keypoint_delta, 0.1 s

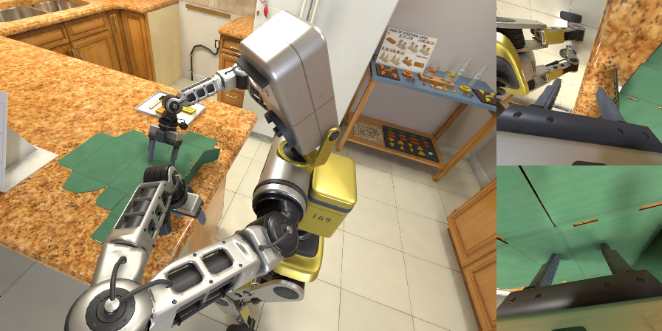R -237 659 664, -16 88 -45, 94 0 -33, 80. L -84 614 400, 25 95 20, -93 17 33, 66. Base. Camera 677, 9 69 71, 99 -13 0

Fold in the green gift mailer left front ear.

R499518498506502502497502505 L475515492495500499496503499 B500500500
